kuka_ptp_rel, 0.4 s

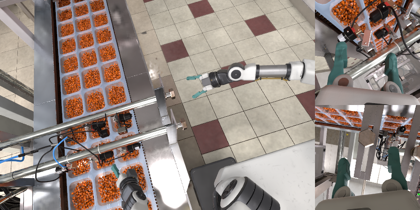R joints 30 98 76 90 -58 20 -72, 518 136 1154, 20 85 -49, -92 -1 -39, 72. L joints 121 59 44 125 -52 -12 -86, 262 528 1113, 68 27 -68, 37 68 63, 72. Torso joints 927. Camera 159 328 1888, 40 -2 -91, -27 -96 -10

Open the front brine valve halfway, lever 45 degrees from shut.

END
